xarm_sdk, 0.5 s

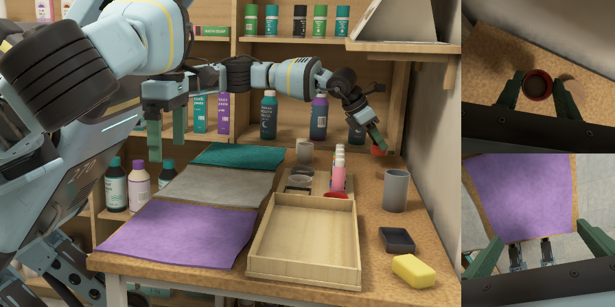R 340 -134 181, 0 0 -100, 0 -100 0, 110. L 767 429 74, 57 11 -81, 20 -98 1, 44. Base. Camera 620 -892 397, -20 94 -27, 98 22 2
right.set_servo_cartesian([340.2, -134.5, 180.5, -180.0, 0.0, 0.0])
right.set_gripper_position(850)
left.set_servo_cartesian([766.6, 428.6, 74.4, 179.0, -35.6, 12.1])
left.set_gripper_position(341)
base.move(0.0, 0.0, 0.0)

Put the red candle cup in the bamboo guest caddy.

right.set_servo_cartesian([340.1, -134.5, 180.6, -180.0, 0.0, 0.0])
left.set_servo_cartesian([685.6, 370.5, 132.2, 179.2, -34.9, 7.9])
left.set_gripper_position(312)
base.move(-0.1, 0.0, 0.0)
